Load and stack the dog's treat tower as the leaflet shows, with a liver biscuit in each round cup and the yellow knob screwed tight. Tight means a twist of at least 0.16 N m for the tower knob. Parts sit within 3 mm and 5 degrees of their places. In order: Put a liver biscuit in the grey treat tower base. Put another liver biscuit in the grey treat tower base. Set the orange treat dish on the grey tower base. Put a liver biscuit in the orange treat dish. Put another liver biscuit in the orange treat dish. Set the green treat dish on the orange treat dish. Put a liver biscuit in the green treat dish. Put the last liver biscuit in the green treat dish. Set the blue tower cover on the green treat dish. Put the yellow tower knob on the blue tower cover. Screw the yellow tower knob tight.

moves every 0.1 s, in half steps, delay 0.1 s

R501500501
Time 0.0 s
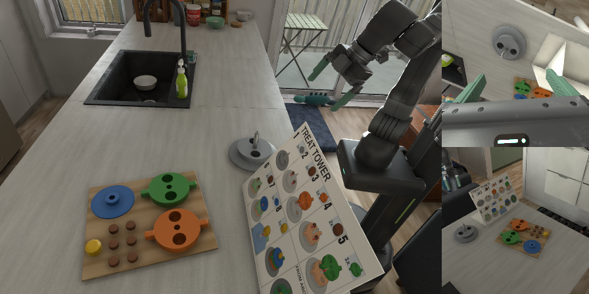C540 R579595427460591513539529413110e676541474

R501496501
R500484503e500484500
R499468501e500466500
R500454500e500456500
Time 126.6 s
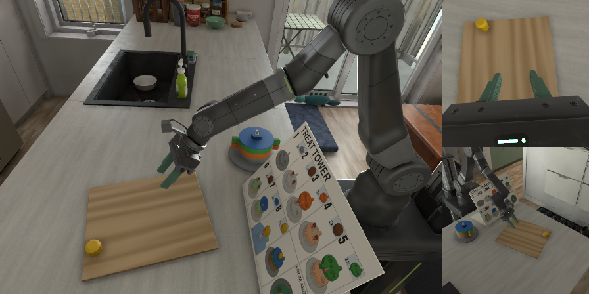C540 R466644383442579481469500595051e567533383

R426514426500510500500
R426514426499512501500
R426516426499516501500
R428518428501520501500
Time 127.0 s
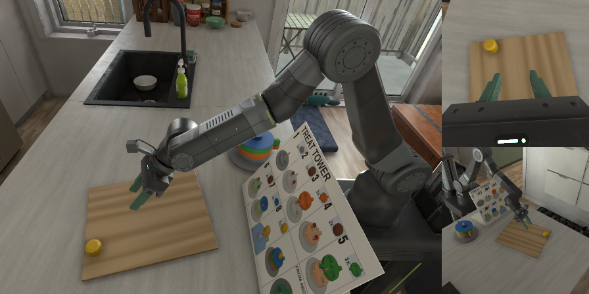C540 R449647367442580485476500597051e556542372

R432518429501520501500
R439516436499520501500
R448514447499518501500
R462512461500514500500
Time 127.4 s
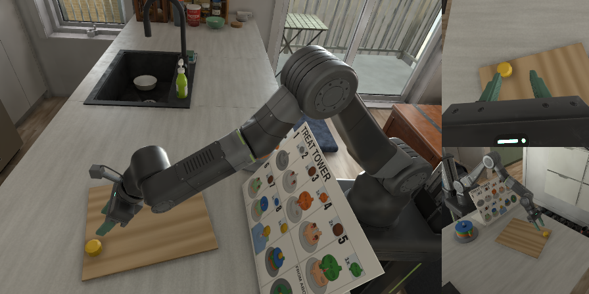C540 R434651351440580494490500600051e547554362

R477508475500510500500
R491502489
hold
hold
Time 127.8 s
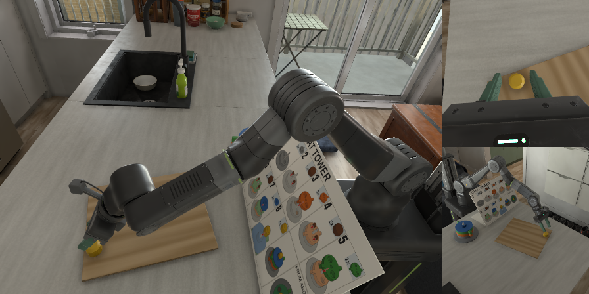C540 R428654345440580499498500600051e543561357

hold
hold
R501498501
R501506501500502503500
R501522501500506506500
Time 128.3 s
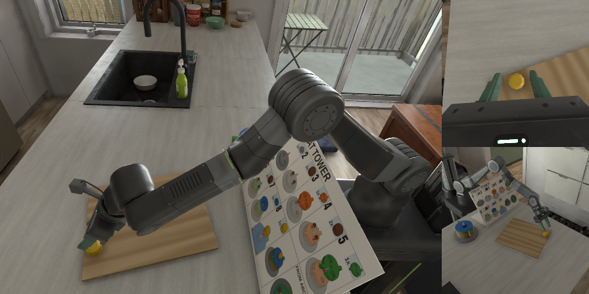C540 R428653345440580499498500600051e543561357

R503540500500506506500
R503552500500506503500
R501550501500504503500
R501538501
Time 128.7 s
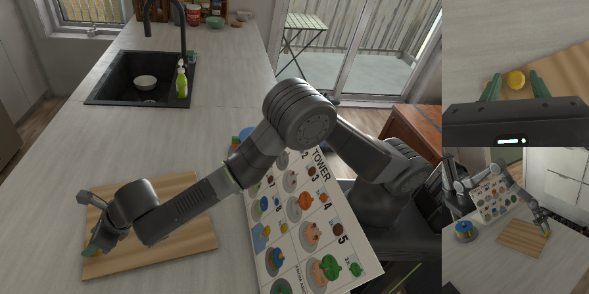C540 R428663345438578502503500600051e541565356

R501520501
hold
hold
hold
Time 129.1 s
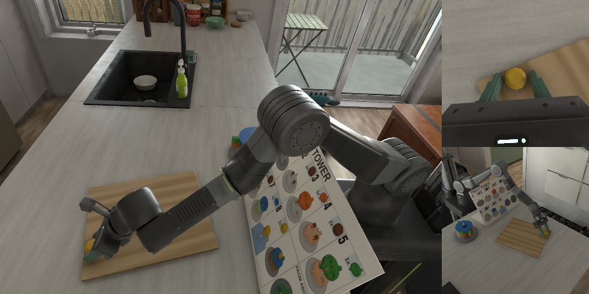C540 R428667345437578502503500600051e539568355

R504498501500500500460
R503498500500500500460
R501498501500500500460
hold
R503498503499500501460
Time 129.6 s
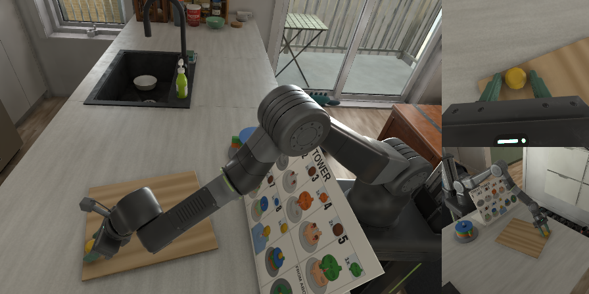C540 R428667345437578502503500600043e539568355

R501498501499500501490
R501498501500500500490
R501498501500500500490
hold
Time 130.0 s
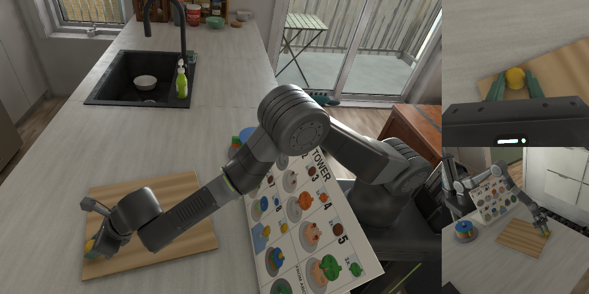C540 R428667345437578502503500600037e539568355

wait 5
R504496504
hold
hold
hold
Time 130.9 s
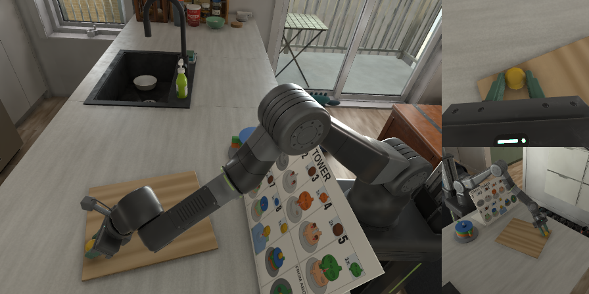C540 R428667345437577502503500600037e539567355

R501478501
R509458505500498500500
R529444522500490500500
R550444543500480500500
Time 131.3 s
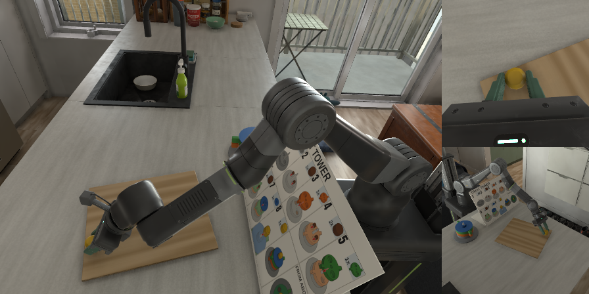C540 R429662346437578501501500600037e540565356

R569456561500472500500
R578472569500468500500
R581482572500468497500
R583484572500470497500
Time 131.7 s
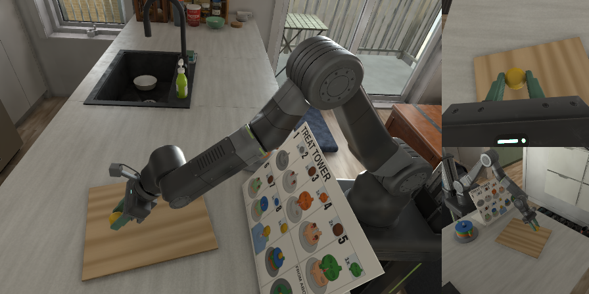C540 R444653359437577488480500598037e550549365

R585482571500470497500
R583480569501472499500
R582480571500474500500
R583482572499474499500
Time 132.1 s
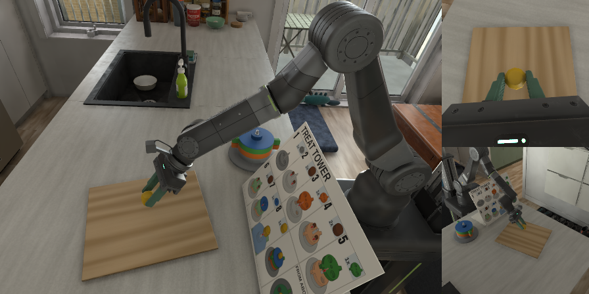C540 R462650374442578476460499592037e560538378

R583482572499474499500
R583482572499476499500
R583482572501478499500
R583482572501480499500
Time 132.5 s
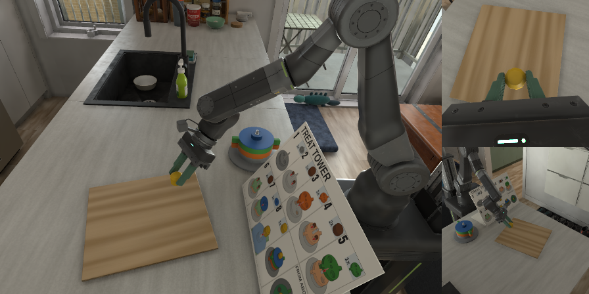C540 R479646390447577465445500583037e570531391

R583482572499482499500
R585482573499482499500
R585482573501484499500
R583482572501484499500
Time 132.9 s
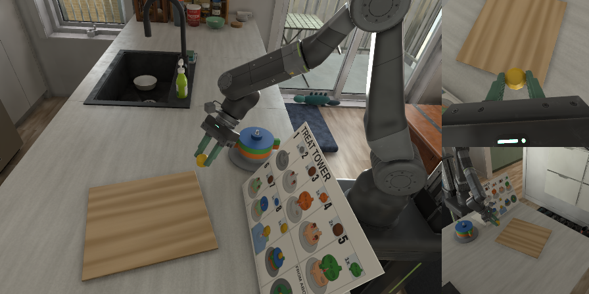C540 R497642405452577458434500575037e579526400

R585484573500486497500
R583484575499486499500
R583482575500486500500
R583482575501486499500
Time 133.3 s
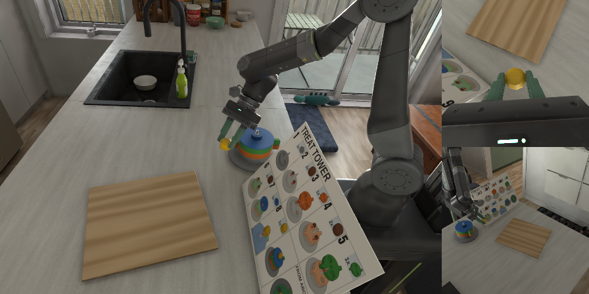C540 R514638421456577454427500568037e588524407

R583482572500486497500
R582484571500486497500
R575486566500488497500
R566488558501490499500
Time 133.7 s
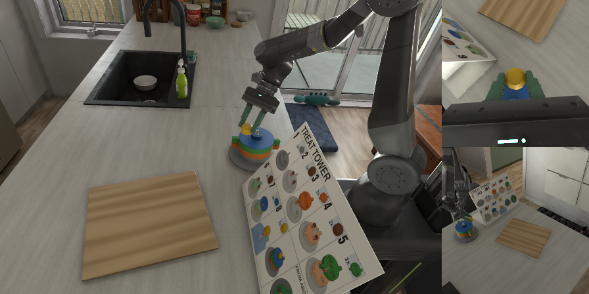C540 R532634437461577450420500561037e595523413

R549490542501492499500
R532494525
R514498511499498499500
R506498503
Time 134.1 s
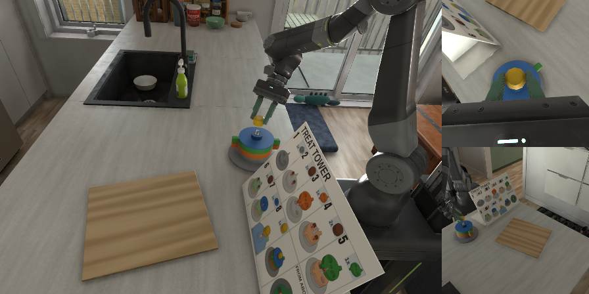C540 R541633445464578448418500557037e598523417

hold
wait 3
R499500496
hold
R500500494
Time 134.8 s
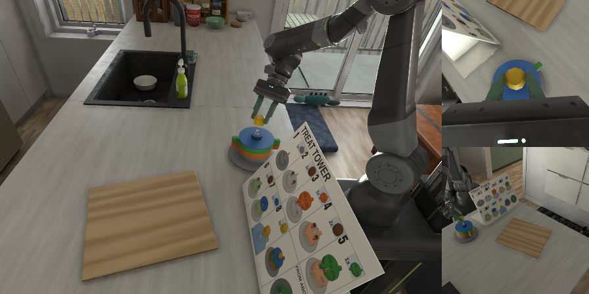C540 R541633445464577448418500557037e598523417

hold
hold
R501498499
R501504499
R503518497
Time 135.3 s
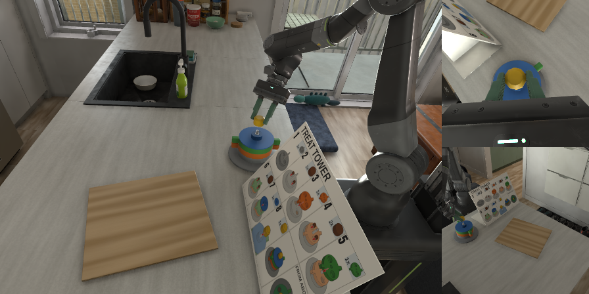C540 R541633445464577448418500557037e598523417

R501528496
R501530496
R503526497
R501520499
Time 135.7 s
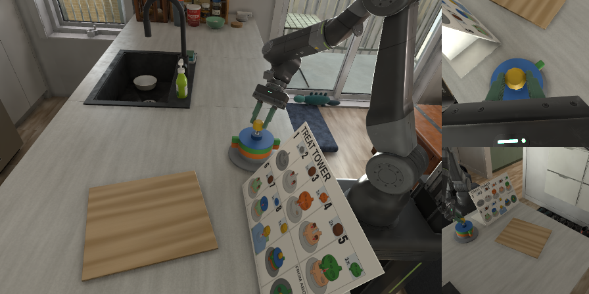C540 R541638445464577448418500557037e596525420

R501510499
hold
hold
hold
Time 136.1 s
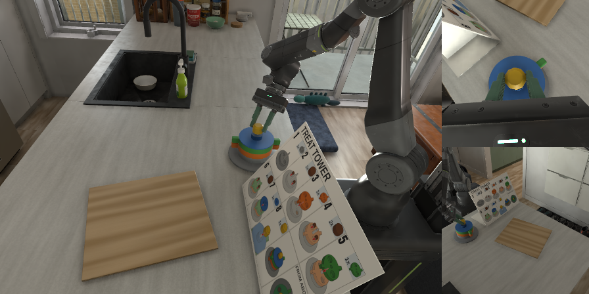C540 R541641445464577448418500557037e595526421

R501504499
R501506499
R500504497
R503500497500500500517
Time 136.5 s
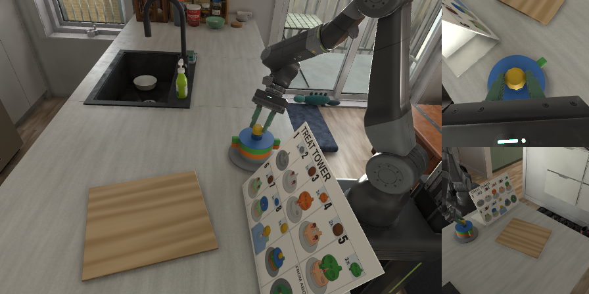C540 R541642445464577448418500557037e594526422

hold
hold
hold
hold
hold
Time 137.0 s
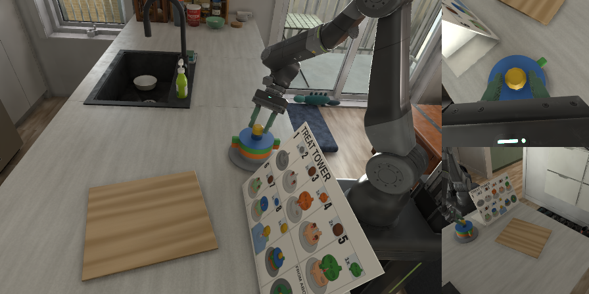C540 R541642445464577448418500557054e594526422

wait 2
R500498497504494499500
R500500497507488498500
R501500496511480497500
R501500496514472494500
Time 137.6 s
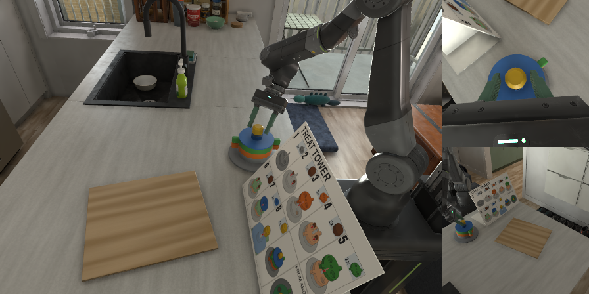C540 R541642445467579448415499553054e594526421

R503500494517470494500
R503502494517468494500
R503500497517468494500
R503500497517468494500
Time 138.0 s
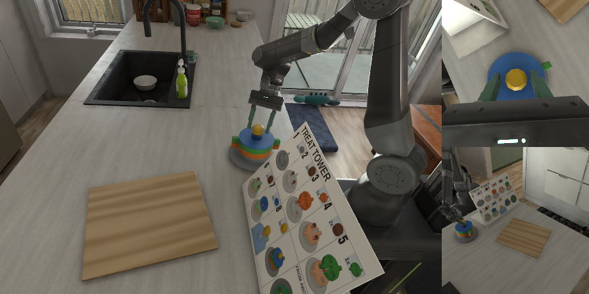C540 R541642444481586452406498533054e591526418

R503500497517468497500
R503500497518468498500
R504500496518470498500
R504500496517470500500
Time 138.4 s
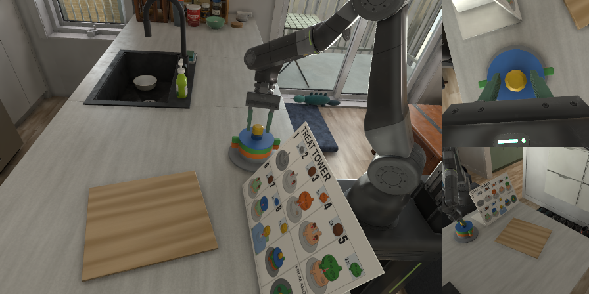C540 R542643444495592461400498509054e589525414

R503500497518468501500
R503500500517468503500
R503500500517468503500
R501502501517468505500
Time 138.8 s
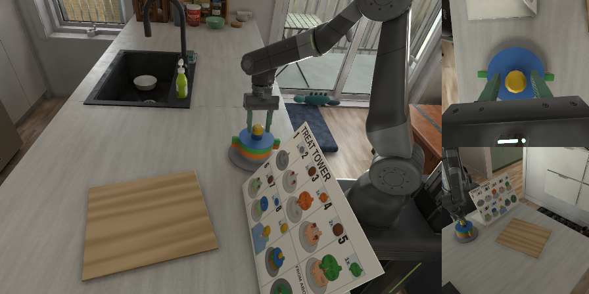C540 R542643444502596473401498485054e589524410

R500500500517470505500
R501500501517470505500
R500500503519468507500
R500500503516468507500
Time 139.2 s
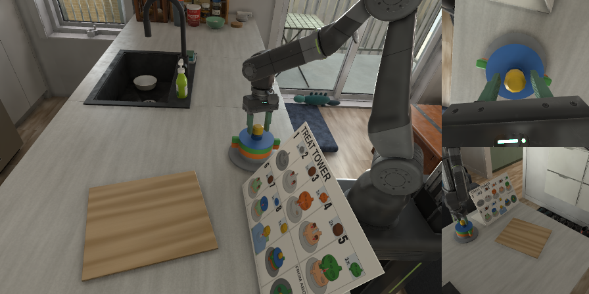C540 R542643445504599486407498462054e590523406

R500500503514472505500
R501500504511478505500
R501500501509484505500
R501500499506490503500
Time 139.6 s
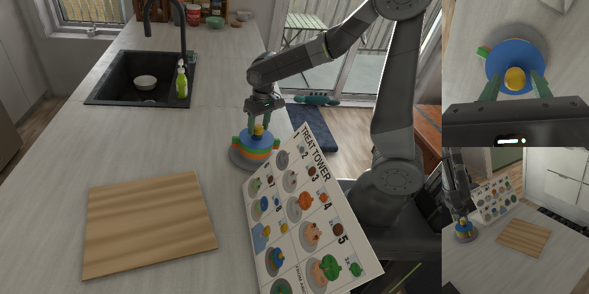C540 R542644446501600497417499444054e592522403

R501498499504494501500
hold
hold
hold
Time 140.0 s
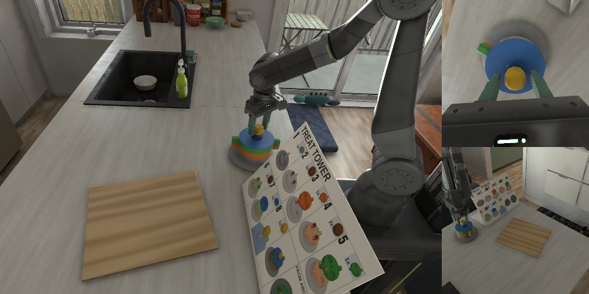C540 R542643446500600500421500439054e593521402

R501500501
R501500501500500500473
hold
R501498499
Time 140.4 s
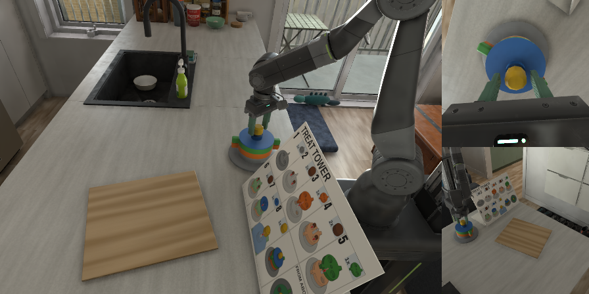C540 R542644446500600500421500439052e593521402

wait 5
R503500500
R503500500500508500500
R503500500500544500500
R503502500500584500500
